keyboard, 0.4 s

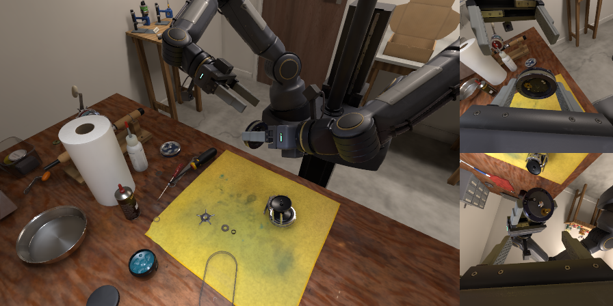R 40 322 508, 76 37 -52, 38 39 84, 91. L 67 389 471, -68 46 57, 73 41 55, 69. Base. Camera 594, 0 69 73, 100 0 0

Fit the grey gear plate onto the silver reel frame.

L> d16 r17 s3 i23 q6 l4 x6
